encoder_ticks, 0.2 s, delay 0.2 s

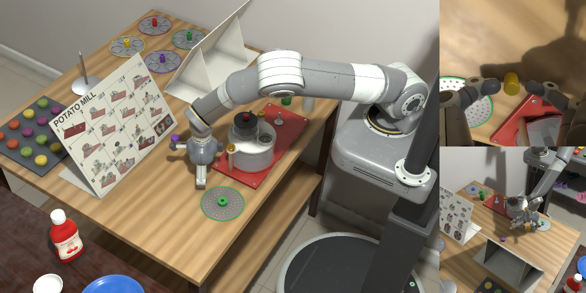R joints -57 62 -38 102 46 42 34, 544 231 19, 3 -4 -100, 51 -86 5, 36, tips 0 -30 158, 30 125 157, 0 29 160, -30 124 157. Torso joints 892. Camera -149 1188 1373, 38 -58 -72, -84 -55 0
1403,2758,1618,3206,2571,2529,2438,36,0,-30,158,30,125,157,0,29,160,-30,124,157,892

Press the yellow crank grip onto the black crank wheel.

1403,2757,1618,3206,2571,2529,2437,22,0,-25,158,30,125,157,0,20,160,-30,125,157,892
